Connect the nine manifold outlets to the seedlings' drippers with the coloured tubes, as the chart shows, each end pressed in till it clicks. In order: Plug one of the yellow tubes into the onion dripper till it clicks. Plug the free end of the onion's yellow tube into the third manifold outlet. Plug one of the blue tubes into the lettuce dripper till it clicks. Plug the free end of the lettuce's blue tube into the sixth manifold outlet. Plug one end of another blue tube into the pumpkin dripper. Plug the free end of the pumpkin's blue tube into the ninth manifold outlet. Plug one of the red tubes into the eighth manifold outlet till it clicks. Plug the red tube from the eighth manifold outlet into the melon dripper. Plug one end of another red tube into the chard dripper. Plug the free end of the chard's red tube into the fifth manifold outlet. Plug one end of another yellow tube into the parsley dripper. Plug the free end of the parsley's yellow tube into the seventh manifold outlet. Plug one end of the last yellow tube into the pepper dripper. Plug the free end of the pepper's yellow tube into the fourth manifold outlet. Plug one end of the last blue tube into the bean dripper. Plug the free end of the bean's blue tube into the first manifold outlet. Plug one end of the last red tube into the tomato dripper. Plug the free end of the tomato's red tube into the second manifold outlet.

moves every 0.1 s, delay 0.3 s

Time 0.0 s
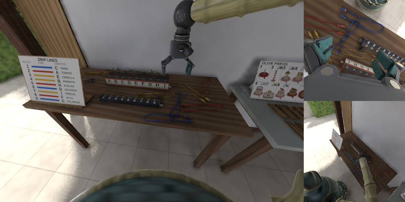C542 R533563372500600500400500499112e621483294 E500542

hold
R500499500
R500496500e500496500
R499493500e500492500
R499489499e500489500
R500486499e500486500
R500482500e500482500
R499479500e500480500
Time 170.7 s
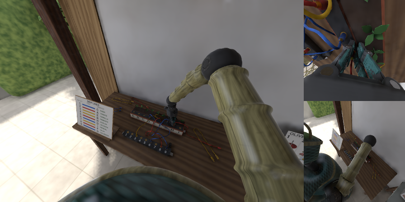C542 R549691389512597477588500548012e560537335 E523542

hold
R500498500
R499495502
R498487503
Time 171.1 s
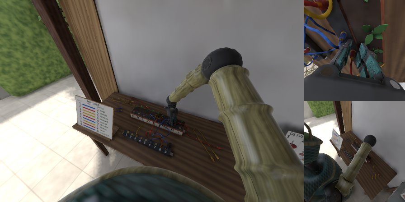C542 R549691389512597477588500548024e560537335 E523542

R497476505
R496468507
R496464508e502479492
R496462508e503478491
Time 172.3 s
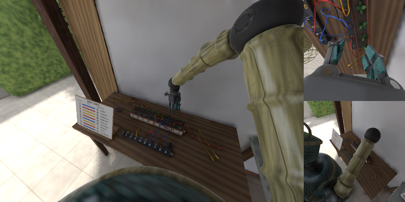C542 R549650393511598487575500566060e565509322 E523542

R523452483504469511500e552474456
R529461480503469512500e549481458
R537476476501470512500e552492463
R544489474499470512500e552502468
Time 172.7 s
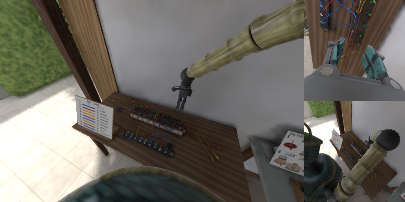C542 R558628385500600501537499593060e588492303 E523542

R548497474498470512500e547507473
R549500473497471512500e552516475
R548500472496471511500e561528476
R551500472495470510500
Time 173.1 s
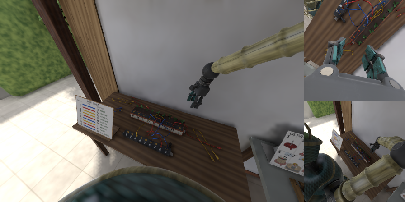C542 R574618375482598499491500600060e609487286 E523542

R554500473493469510500
R552501474491469510500e539534489
R550502475490469509500e530532495
R545508478490469507500e519529506
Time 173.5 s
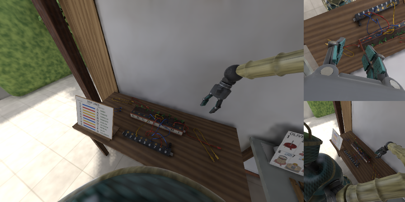C542 R595618363470594483449499586060e633497275 E523542

R537520483489469506500e508529519
R527534488488469504500e499531533
R519546493487469503500e492534542
R513552496487469502500e486536547
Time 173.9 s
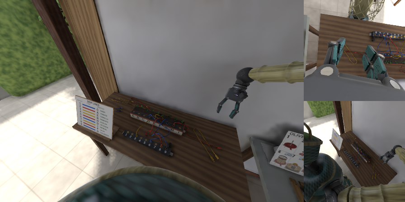C542 R616619353472586458415499553060e647510272 E523542

R511555497487469500500e481537548
R511554497487469499500e478535546
R510554497488469498500e475534544
R509555496488469496500e473534541
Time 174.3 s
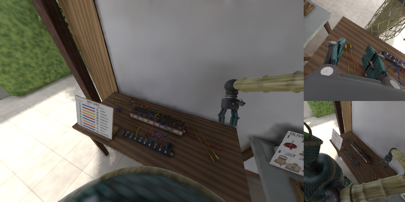C542 R624639349493575435400499510060e646524287 E523542

R509555496489468494500e471534539
R508554496490469494500e470533536
R507551496491470493500e468532534
R506547496492472492500e469529529
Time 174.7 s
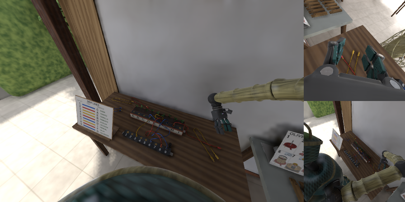C542 R629662348527562426407499465060e636539305 E523542

R505542497494475493500e472528525
R504538496495478493500e476526520
R504535496496480493500
R503532496497482494500
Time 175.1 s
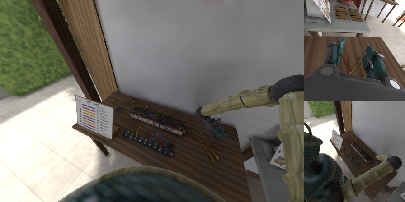C542 R633683346562548438429499429060e624553319 E523542

R503529497498483494500
R502524497498486495500
R501516498499491497500e490514506
R500509499500495498500e497509502
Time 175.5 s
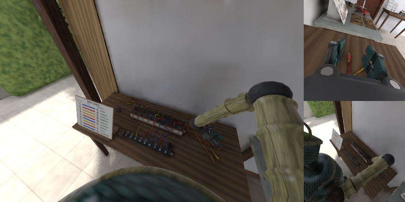C542 R635697344581539456452499412060e614563327 E523542

R500504499e498503501
hold
hold
hold
